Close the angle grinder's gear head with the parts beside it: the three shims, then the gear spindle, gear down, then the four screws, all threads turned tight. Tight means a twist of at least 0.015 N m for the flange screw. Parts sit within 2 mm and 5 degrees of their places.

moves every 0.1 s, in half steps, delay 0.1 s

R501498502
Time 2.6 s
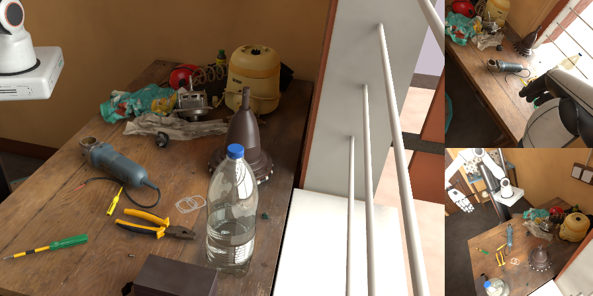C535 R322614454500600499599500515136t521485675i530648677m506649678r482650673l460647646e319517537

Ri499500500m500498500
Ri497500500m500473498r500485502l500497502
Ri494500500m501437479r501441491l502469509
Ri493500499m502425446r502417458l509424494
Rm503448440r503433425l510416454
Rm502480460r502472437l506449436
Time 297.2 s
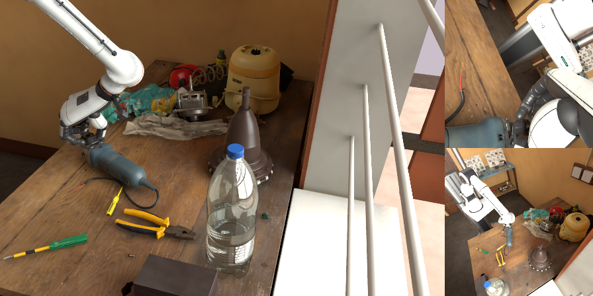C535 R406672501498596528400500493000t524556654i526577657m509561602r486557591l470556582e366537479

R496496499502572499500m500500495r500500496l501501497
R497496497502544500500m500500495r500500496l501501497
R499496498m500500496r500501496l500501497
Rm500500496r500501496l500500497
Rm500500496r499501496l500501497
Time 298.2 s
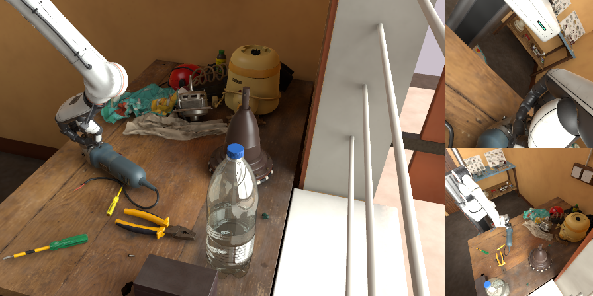C535 R406672501509596528404500528000t524556654i526578657m510561594r487558584l469558576e364534475

R502498500500428502500t500499500i500502500m500500502r500499501l501499502
R502500500500426502500t500499500m499500506r499499503l501498504
R502500500498424500500m499500507r499500505l501498504
R501500502498430500500m500501506r499500506l500498504
R500500502498458500500m500500503r500501505l500500502
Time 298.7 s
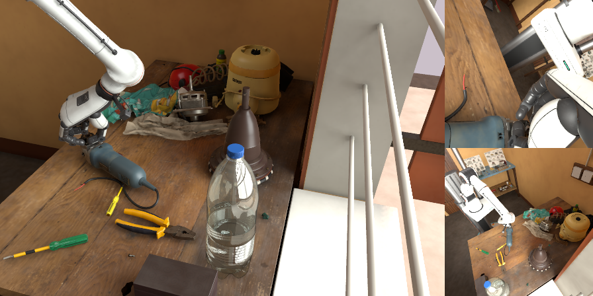C535 R406671501489595528408501461000t524553654i526580657m509561601r486557589l470556580e367539486

R500500500498486500500m500500503r500500503l500500503
Rm500501503r500500502
Rl500500502
Rr500500501
hold
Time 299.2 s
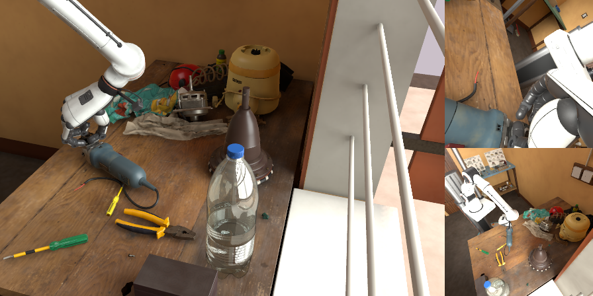C535 R406672501486596525413500450000t524553655i526580657m509562605r486557594l469555584e367540487

hold
R496500499
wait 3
Rt500505500i500494500
R500498500500508500500
R498498500500534500500
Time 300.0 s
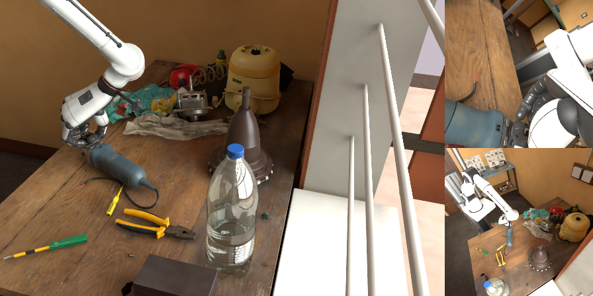C535 R406672501486596526412500453000t524556655i526577658m509562605r486557594l469555584e367540487

R497500497500560500500t500500499i500498498
R495500497500572500500t501503498i501496497m500500498r500500498l501500499
R495498497500574500500t501505497i501494496m500499495r500500496l501501496
R496498499502574499500t501506497r500500496
R496498499502570499500i501494497m500500495r500500496l501501496
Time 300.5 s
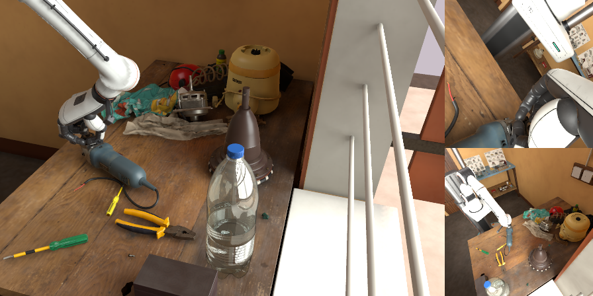C535 R406672501504596528401500516000t524555655i526577657m509561601r486557590l470556581e365536477

R497498497502544500500m500500495r500500496l501501497
Rm500500496r500500496l501501497
Rm500500496r500501496l500501497
Rm500500496r500501496l500501497
Rt501505498i501495498
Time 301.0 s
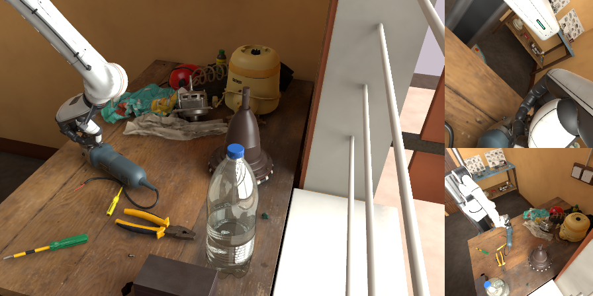C535 R406672501509596527406500534000t524555655i526577657m510562594r486558584l470558576e363534474

R498498500500498498500t500502499i500498499m500500501r500500501l500500501
R498498500500492498500t500499500i500501500m500500503r500499503
R500498498500466500500t500498500
R500498498500440500500t500497500i500503500
R502500500500428500500t500498500m500500503r500500502l500499502
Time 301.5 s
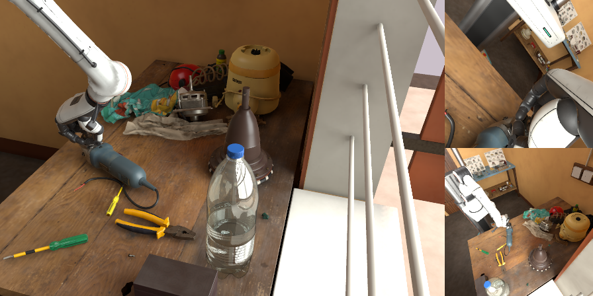C535 R406672501504595530401500511000t524554655i526579657m510561595r486557586l470558577e365536477

R502500500498424501500m499501505r500500503l501498504
R504500501498424501500m499502505r499501505l501498504
R502500500498430500500m499501505r499501504l501498504
R500500500498456500500i500500499r500500503l500500503
Rt500501500m500500503r500500503l500500502
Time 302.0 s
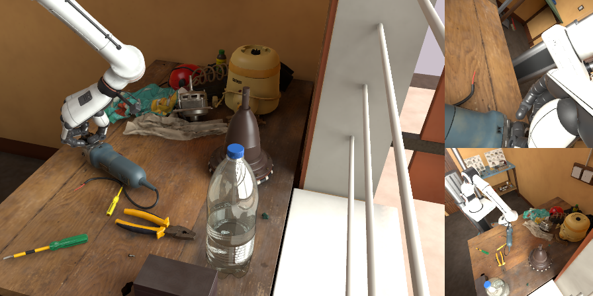C535 R406672501486596526413500451000t524553655i526581657m509562603r486558592l470555583e368540487

Rm500500502l500500502
R498498500m500500502r500500501
Rt500503500i500497500
R498498500500502500500t500505500i500495500m500500501
R498498500500508500500i500495500
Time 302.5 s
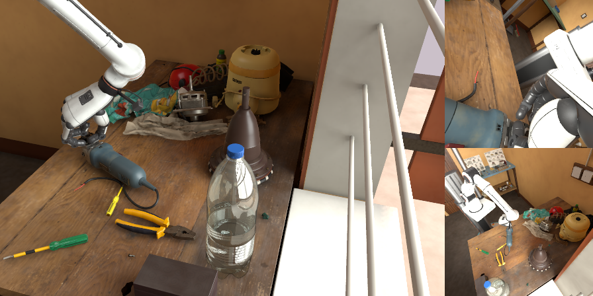C535 R406672501486596525413500451000t524556655i526578657m509562605r486558594l470555584e368540487

R497498497500534500500t500499500i500499500
R495500497500560500500t500501498i500497498m500500499r500500499l500501499
R495500497500572500500t501504497i501496497m500500496r500500496l501501497
R496498499500576498500t501506497i501495497m500500495r500500496l501501496
R496496499502578499500m500500495r500500496l501501496
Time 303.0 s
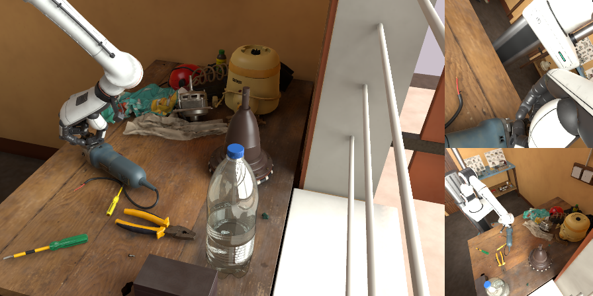C535 R406672502500596528400500502000t524556654i526578657m509562601r486558590l470556581e366537479

R496496499502570499500m500500496r500500496l501501496
R497498497502544499500m500500496r500500496l501501497
Rm500500496r500501496l500501497
R499496498502502500500i501494497m500500496r500501496l500501497
Rt501505498i501495498m500500496r499501496l500501497
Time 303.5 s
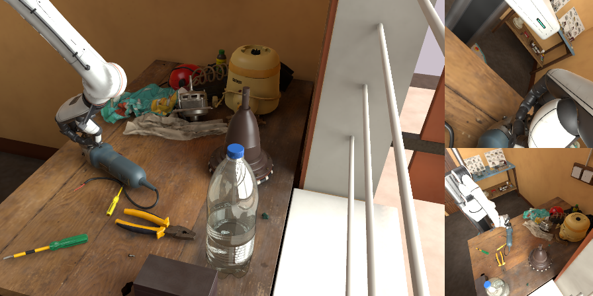C535 R406672501510596527406500535000t524556655i526578657m509562594r486558584l470558576e363533474

R498498500t500503498i500497498m500500496r499501497l500501497
Rt500502499i500498499m500501498l500501499
R498498500500498500500t500501500i500499500m500500501r500500501l500500501
R498498500500490500500t500499500i500501500m500500503r501499502
R499498498500466500500t500498500i500502500
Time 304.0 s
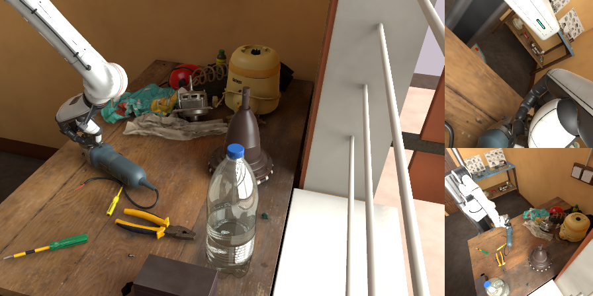C535 R406672501509596527405500532000t524556655i526578657m509562593r486558583l469559575e364534474

R500498498500440500500t500497500i500503500
R502500500500428500500t500498500m500500503r500499503l501498503
R502500500500424500500m500501505r500498504l501497504
R502500500498424500500m499501505r500498504l500499503
R502500500498430500500m499501505r499500503l500499502
